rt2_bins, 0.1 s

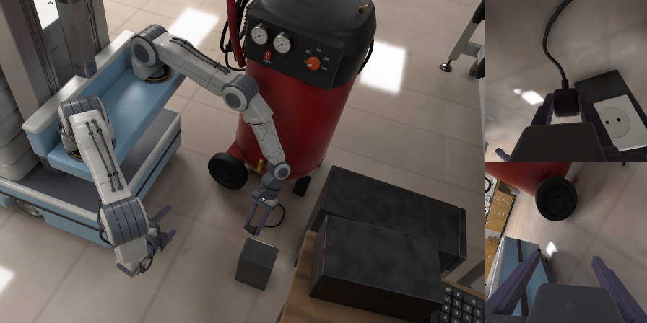R 496 -154 149, 3 90 -43, 36 -41 -84, 80. L 754 -39 93, -9 -54 -84, 96 -27 7, 35. Camera 849 -788 1317, -14 64 -76, 94 34 11

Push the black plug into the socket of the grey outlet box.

0 128 128 128 128 128 128 0 134 124 130 116 132 137 175
